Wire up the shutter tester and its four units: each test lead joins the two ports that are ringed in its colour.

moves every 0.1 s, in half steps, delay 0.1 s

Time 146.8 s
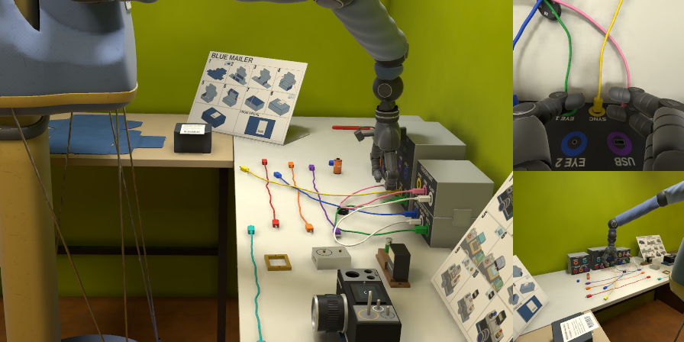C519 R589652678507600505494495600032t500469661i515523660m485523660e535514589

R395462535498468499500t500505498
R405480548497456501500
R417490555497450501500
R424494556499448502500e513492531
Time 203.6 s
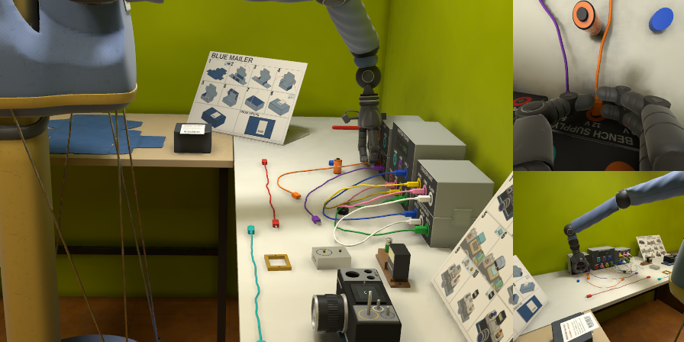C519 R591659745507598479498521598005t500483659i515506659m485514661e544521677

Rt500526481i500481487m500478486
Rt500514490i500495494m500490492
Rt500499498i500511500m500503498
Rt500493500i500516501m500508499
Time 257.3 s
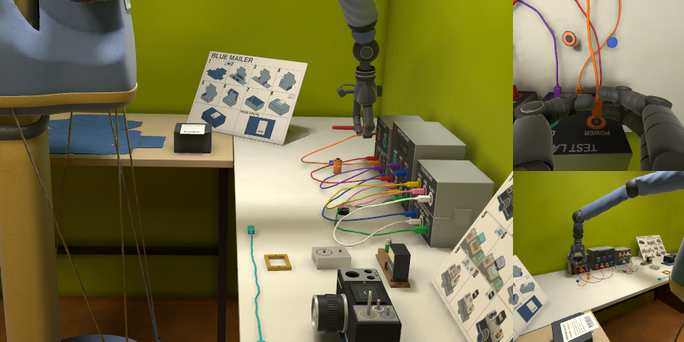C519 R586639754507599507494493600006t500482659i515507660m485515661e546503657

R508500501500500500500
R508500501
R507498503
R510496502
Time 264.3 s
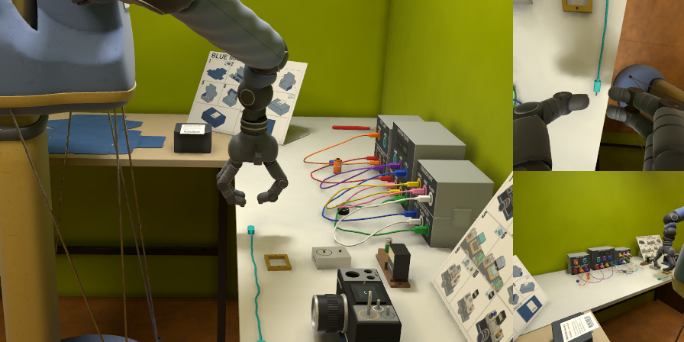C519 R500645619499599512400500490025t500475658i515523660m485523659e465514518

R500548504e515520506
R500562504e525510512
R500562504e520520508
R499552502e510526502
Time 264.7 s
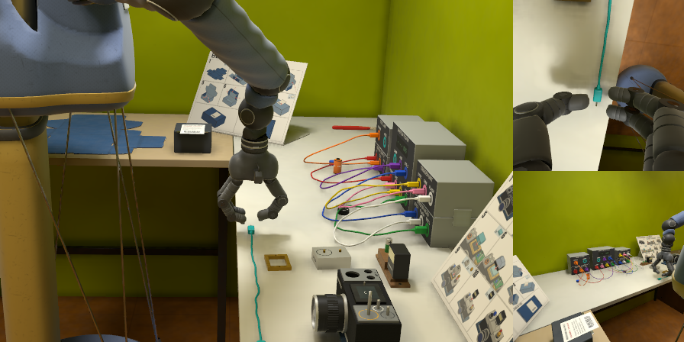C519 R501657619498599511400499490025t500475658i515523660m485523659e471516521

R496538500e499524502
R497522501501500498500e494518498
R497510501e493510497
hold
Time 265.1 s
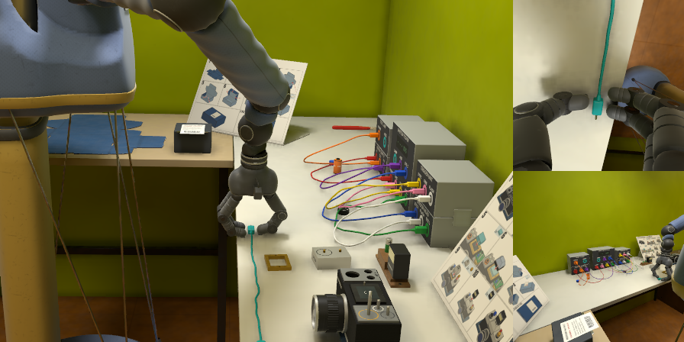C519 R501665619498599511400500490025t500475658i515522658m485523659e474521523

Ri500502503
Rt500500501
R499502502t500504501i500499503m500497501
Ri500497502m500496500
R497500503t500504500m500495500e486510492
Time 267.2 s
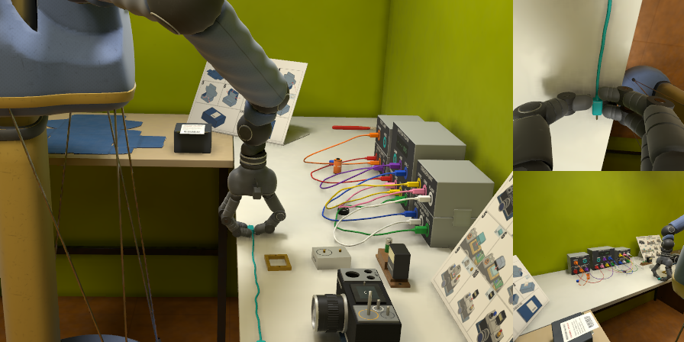C519 R500665619499599511400500490009t500481658i515508659m485516660e473522522

R499498502m500488494
R499490502
R499476504t500514492i500489495e477506488
R497456514500502500500t500511494i500491496m500490495e477508488
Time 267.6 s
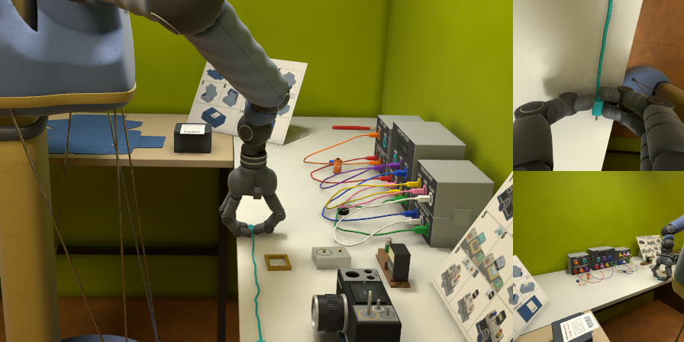C519 R501664619499599511400500490007t500483658i515508659m485515660e473522522

R495444528500506500500t500510495i500492497m500491496e488510497
R499442566500516500500t500511495i500492496m500490496e539498520
R500448601499524502500t500513493i500490495m500489495
R501454610497526501500t500514492i500489494m500487494
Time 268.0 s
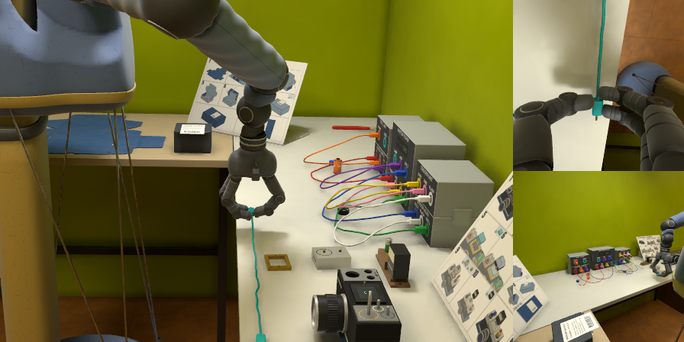C519 R500654627500599512400500496007t500483658i515508659m485515660e474523523

R499462603499524502500t500515491e605480570
R500462597502524501500m500487493
R502458602502526501500e601472588
R509458607499528502500
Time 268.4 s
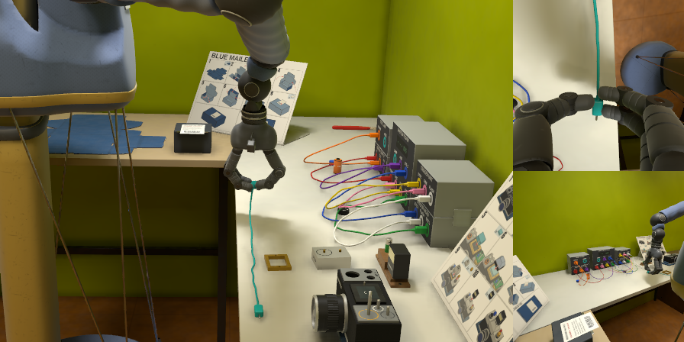C519 R501646647501599511401499513006t500483658i515508659m485515660e499519540

R523460615501532503500
R532464619501536503500
R544466617502540501500e576474612
R558468614504542501500e560470602
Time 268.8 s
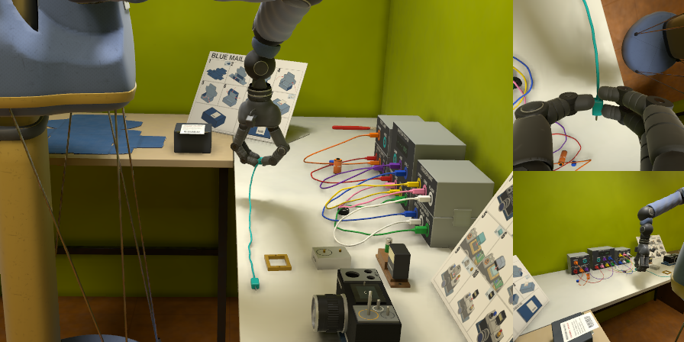C519 R506637674502599510408498539006t500483658i515508659m485515660e522513567

R569474607504542501500
R577478604504542500500
R581482599503544499500
R586482597503544499500e531492584
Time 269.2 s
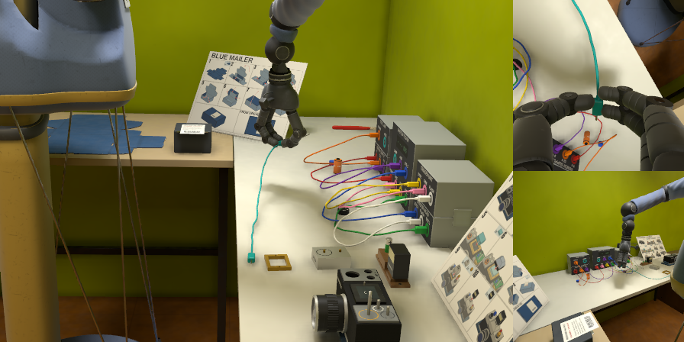C519 R519632695504599511423497563006t500483658i515508659m485515660e535507590

R588484598504544500500e526494580
R588484598505544498500e524500581
R586482597503544497500e523504582
R587484595503542497500e520504585
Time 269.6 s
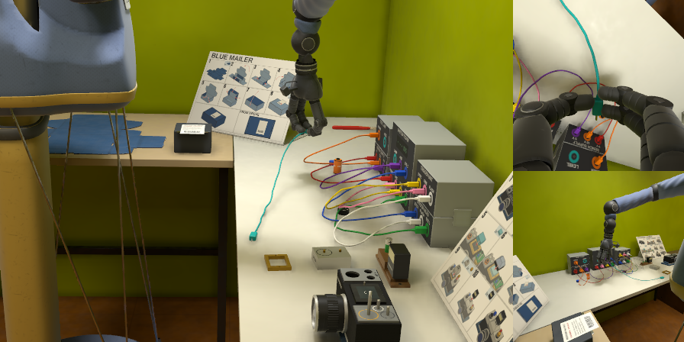C519 R541628719508599510452495588006t500483658i515508659m485515660e542506610

R591492584503542499500e516512578
R593502568503540499500e512516572
R589520529502532501500
R583538492501522503500
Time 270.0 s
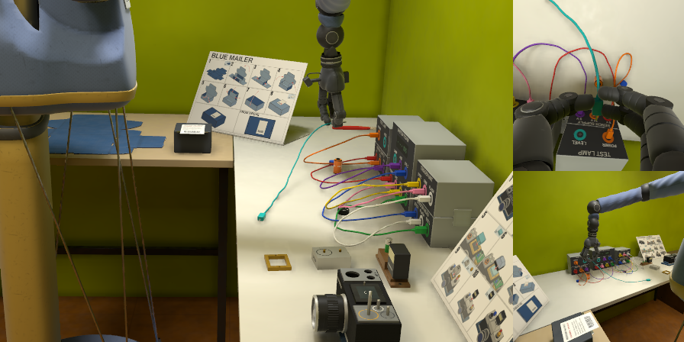C519 R562627738511599508482494598006t500483658i515508659m485515660e546507629

R573542473501514503500
R562540473501508503500
R547528484
R534518496500502500500
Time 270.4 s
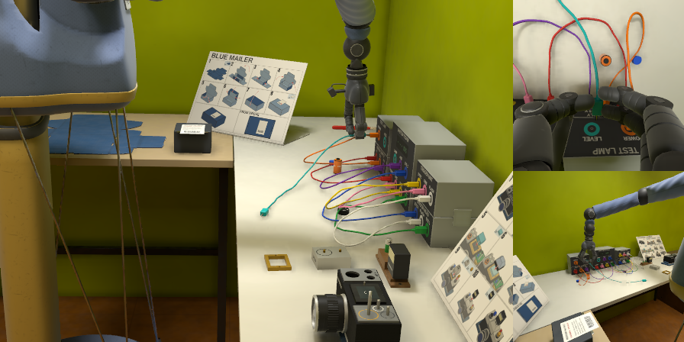C519 R579636735508599507495493600006t500483658i515508659m485515660e546514630

R519506501t500514492m500487494
Rt500511494i500492496m500490495
hold
hold
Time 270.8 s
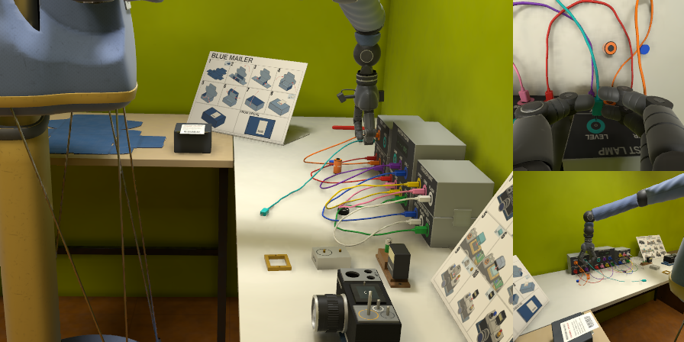C519 R584639735507599507496493600006t500483658i515508659m485515660e547516631

R506500502500498500500
R514502503499496502500e502502512
R514502503e502502512
R509500504500498500500e501504509
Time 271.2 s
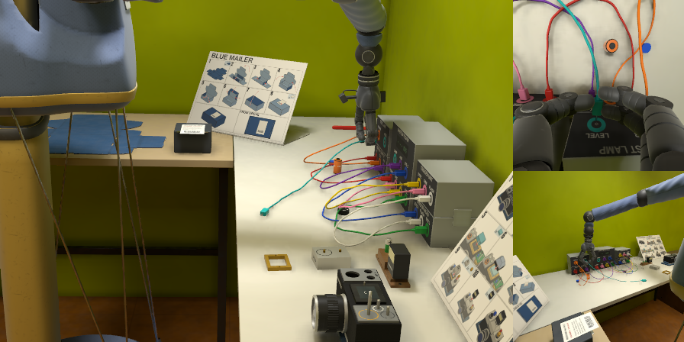C519 R585639734507599507494493600007t500483658i515508659m485515660e547516632

R508500501e504504506
R508500501
R510498502
R512498503
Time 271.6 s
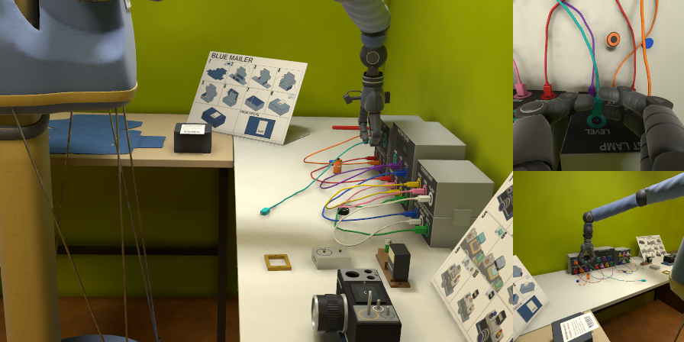C519 R588640735507599508493493600006t500483658i515508659m485515660e547515633

Rt500512494i500491496
Rt500513493i500490495m500488494
R502498501t500515492i500489494m500487494
Rt500516491i500488493m500487493
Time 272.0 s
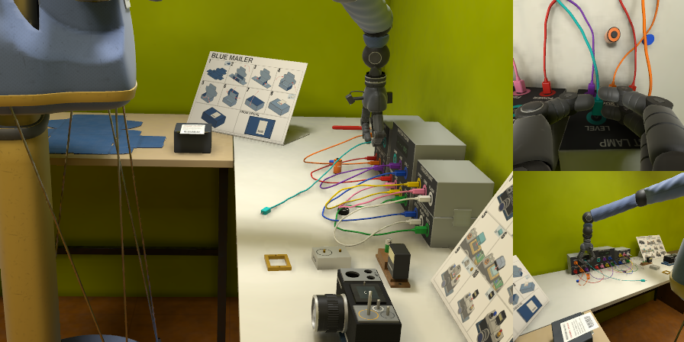C519 R590640735507599508493493600006t500483659i515508660m485515660e547516634

Rt500518489i500486492m500484492
R508496501t500526482i500479487m500477487
R514496502t500527481i500478486m500476486
R521496502t500527480
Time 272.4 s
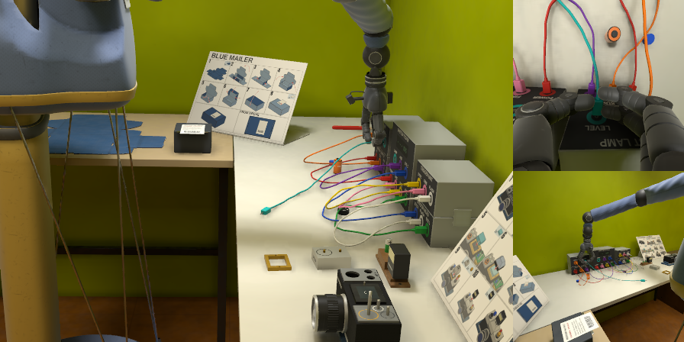C519 R590640735507599508493493600006t500483659i515508659m485515660e547516634

R525496502t500528480
R521496502
hold
hold
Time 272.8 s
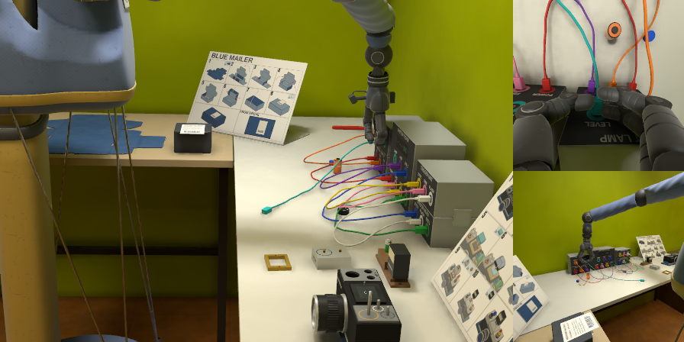C519 R592640735507600507493493600005t500483659i515507659m485514660e547516635

R506498500
R497498501
R496498500t500528479i500478486m500476485
hold
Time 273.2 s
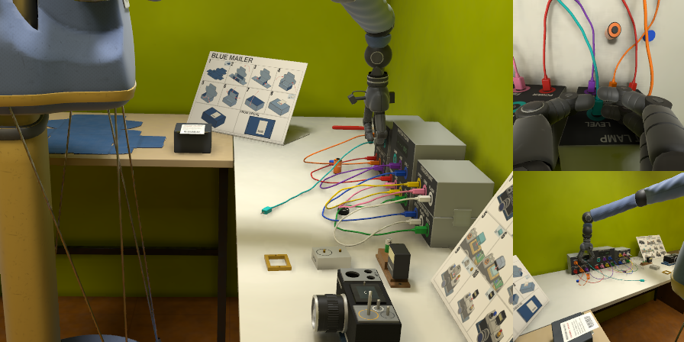C519 R591640735507599508493493600005t500483659i515507659m485514661e547516634

hold
Rt500525482i500481488m500478487
Rt500514491i500494495m500490493
Rt500498499i500510500m500503498
Rt500493501i500515501m500508500
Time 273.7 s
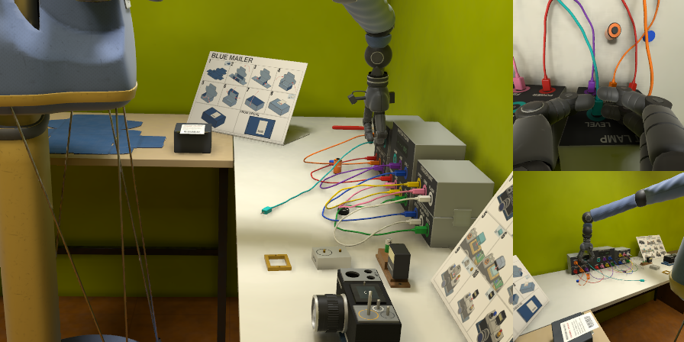C519 R591640735507599508493493600005t500483659i515507659m485515661e547516634

Rt500491501i500516502m500508500
Rt500493500i500510501m500507500
Rt500498499i500503500m500502500
hold
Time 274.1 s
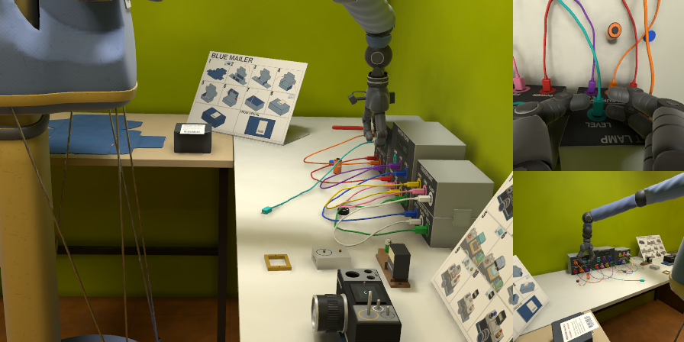C519 R591640735507599508493493600024t500476659i515522660m485522660e547516634

Rt500501500i500499500
Rm500499500
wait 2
R496482500t500499500i500501500m500501500
R489464500
R464452498e497470486
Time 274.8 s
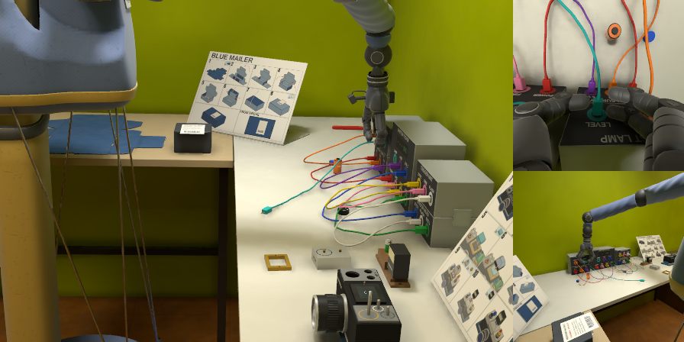C519 R591639735507599507493493600025t500476659i515523660m485523660e547516634

R435450495500502500500
R408458482500508500500
R391470465497516501500
R395490440497530501500e490500440
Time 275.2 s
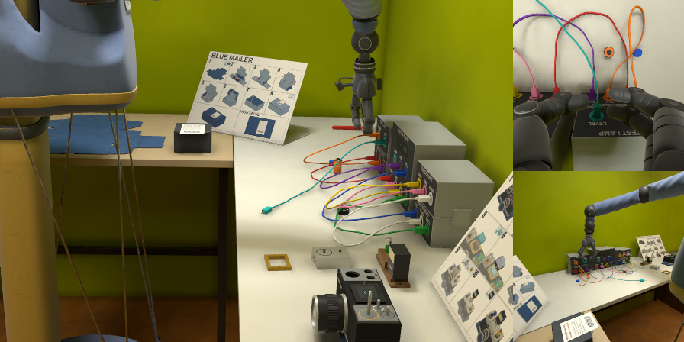C519 R579629733508599508496493600027t500475659i515524660m485524660e546509627

R407504420497542501500e486506428
R415512406497546501500e483484431
R417516400497548501500e480476436
R418514403497550501500
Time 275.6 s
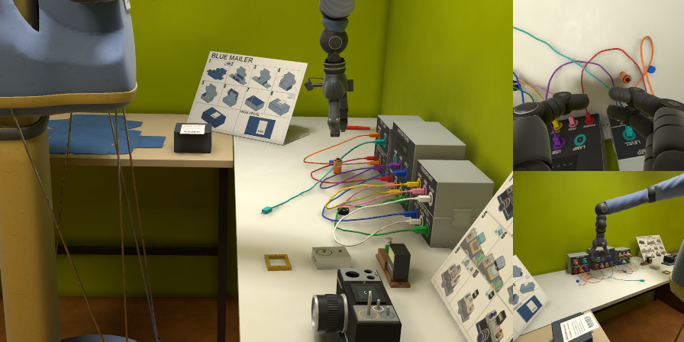C519 R560629719510599505520494598027t500475659i515524660m485524660e543507612

R418516403497550503500e478506431
R419516401495550502500e478480442
R421514401495550502500e477482445
R420512403495550502500e474502436
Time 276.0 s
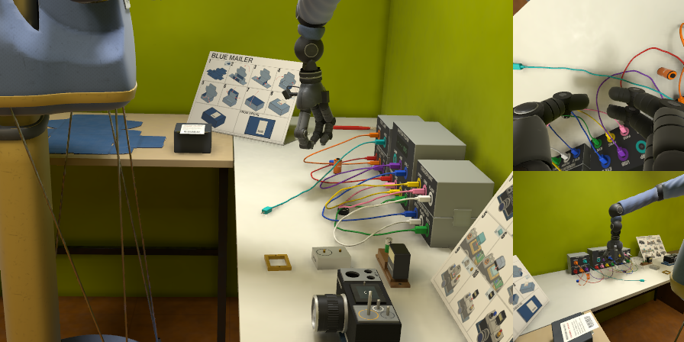C519 R540633694511599499558495581027t500475659i515524660m485524660e538504597

R419514401497550503500e468512425
R419516401497548503500
R422516404497548503500
R432522417497546503500
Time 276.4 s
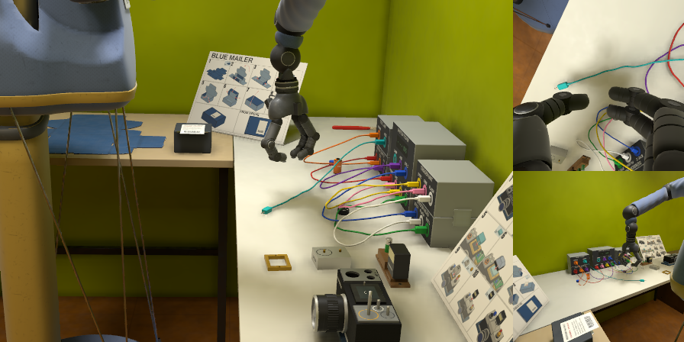C519 R525636674509599494582497558027t500475659i515524660m485524660e531505582

R446526435497540503500
R467522465497526503500
R487514490497512501500
R497510501497506501500e497520492
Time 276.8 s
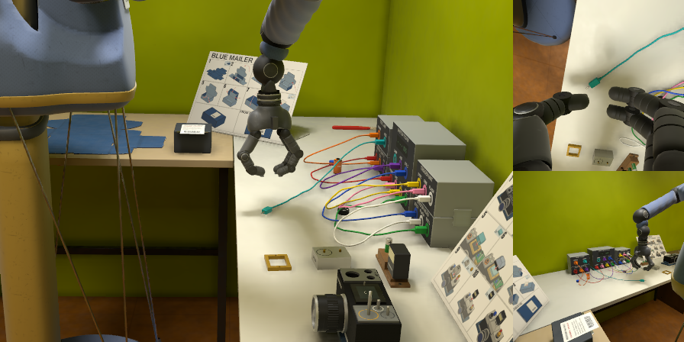C519 R512641657504599490596499529027t500475659i515524660m485524660e525511570

R497508503499504502500e489552478
R495508502500504500500e477582465
R495510496500504500500e470596462
R499506493500504500500e471574469
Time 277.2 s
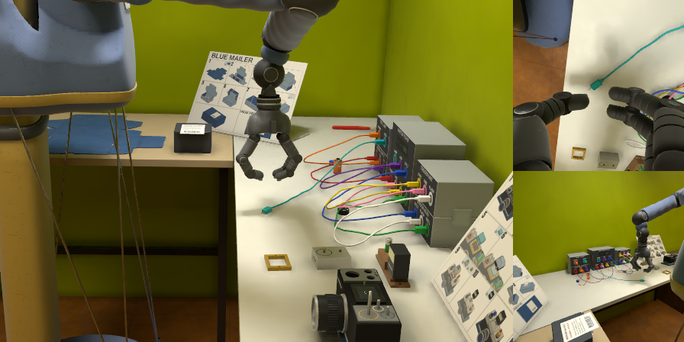C519 R511644657503599490597500524027t500475659i515524660m485524660e523521568

Re482536480
hold
hold
hold
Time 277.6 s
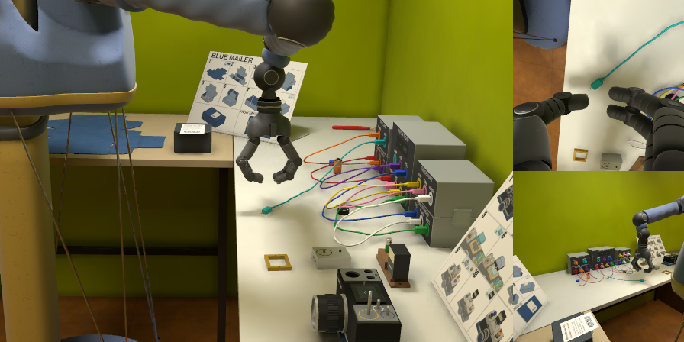C519 R511645656502599490598500522027t500475659i515524660m485524660e520531564

hold
hold
R496498500
hold
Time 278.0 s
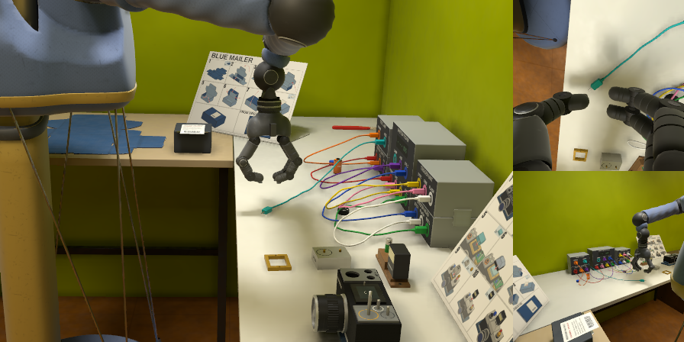C519 R511645656502599490598500522027t500475659i515524660m485524660e520531564

hold
hold
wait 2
R497498503498500499500e497502497
Re496500499
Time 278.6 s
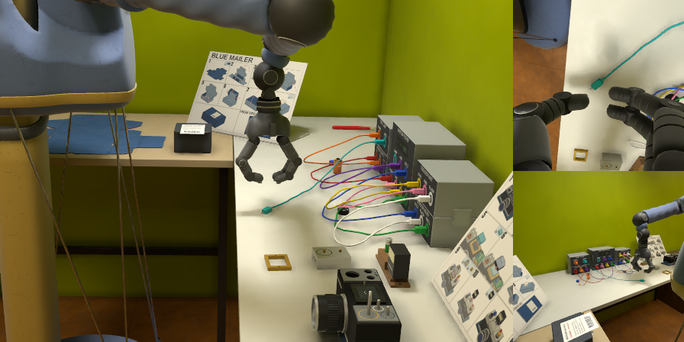C519 R511645656502599490598500522027t500475659i515524660m485524660e520531564

Re495494496
Re494492493
R497498501e492488493
Re491486494
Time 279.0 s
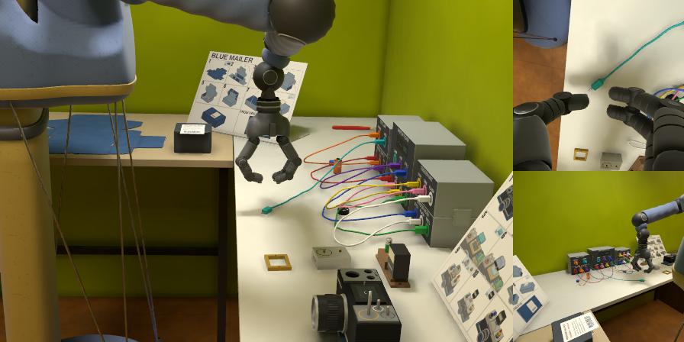C519 R511645657503599489598500522027t500475659i515524660m485524660e521530565

R497500501e493486497
Re491484494
Re491482494
Re491482494
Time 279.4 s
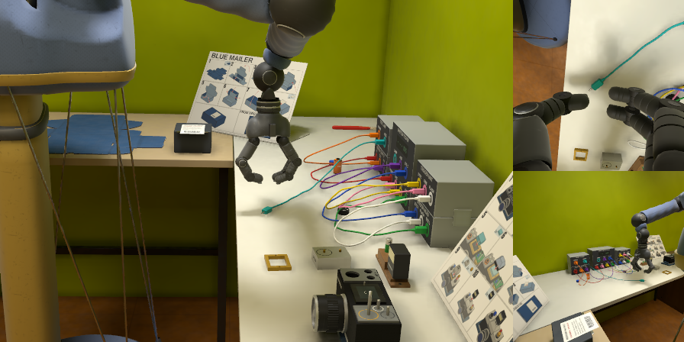C519 R511645656502599489597500522027t500475659i515524660m485524660e520526566

Re491484494
Re491484494
Re491482494
R497496501e491484494
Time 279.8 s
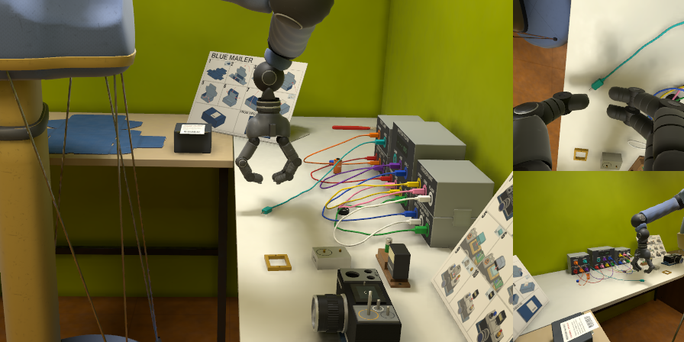C519 R511645656502599489597500522027t500475659i515524660m485524660e520522567

Re491486494
Re491488494
hold
R497496501e494494493
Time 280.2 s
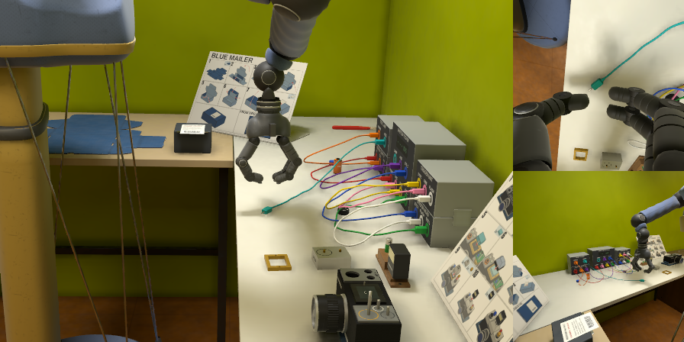C519 R511645656503599489598500522027t500475659i515524660m485524660e519519568

Re494494493
hold
hold
hold
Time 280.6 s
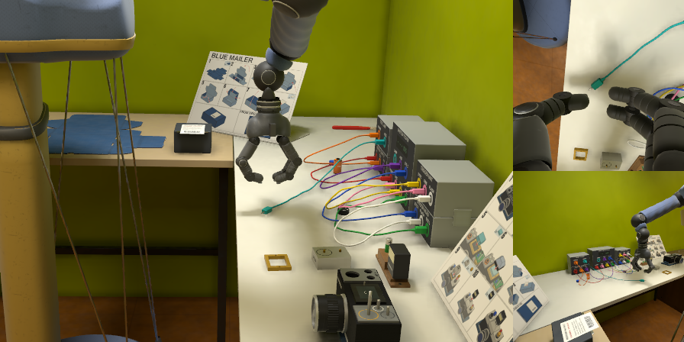C519 R511645656503599489597500522027t500475659i515524660m485524660e519518568

hold
R497508503500510500500e502494501
R499520504500518500500e503498503
R499518502500514500500e498504499
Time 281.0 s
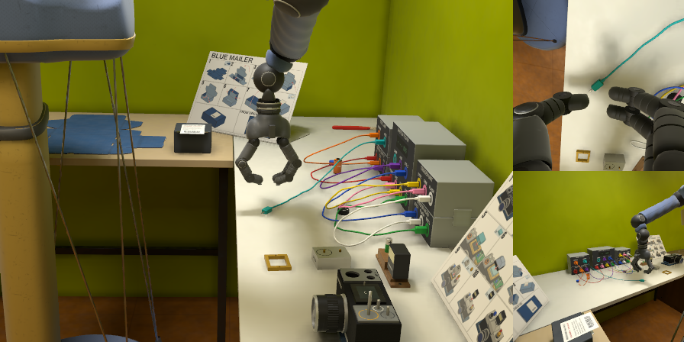C519 R511646656502599489598500519027t500475659i515524660m485524660e520518568

R497512501500510500500
R497508501500508500500
R497506501500508500500
R497506503501508498500
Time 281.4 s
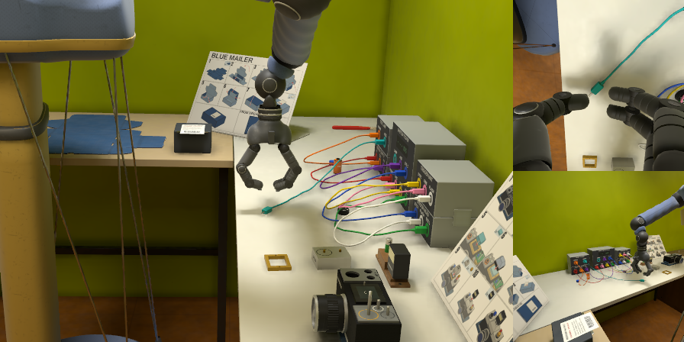C519 R511650657501599489600500509027t500475659i515524660m485524660e520519569

R497508503501506498500e489516491
R499508502500506500500e484524487
R499508502500508500500e484524487
R499508504500508500500e479534487
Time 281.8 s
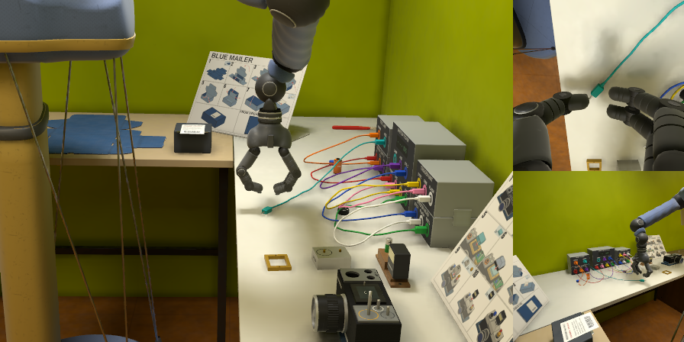C519 R511652657500599489600500504027t500475659i515524660m485524660e518523569

R496508509500506500500e466558482
R497508507500506500500e451576476
R498508499501506498500e442578472
R499512491501508498500e440574474
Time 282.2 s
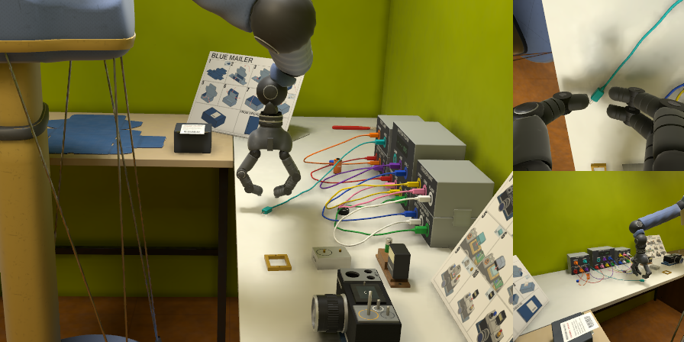C519 R511655658499599489600501499027t500475659i515524660m485524660e512535566

R499530493498512499500e448570484
R498546499498512499500e462558498
R499542504499508497500e480530501
R499526504e496504499
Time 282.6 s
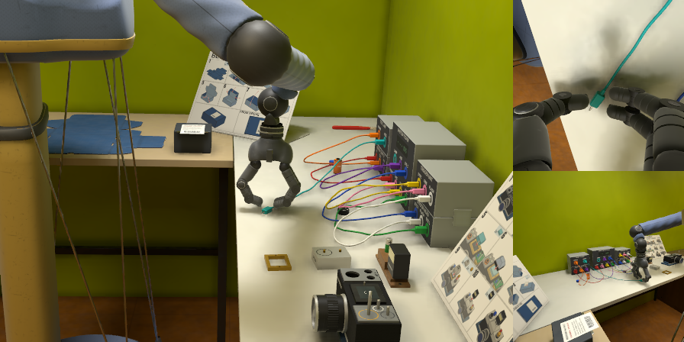C519 R511662657498599489600501491027t500475659i515524660m485524660e502550564

R497510503
Ri500500501
hold
R496500500
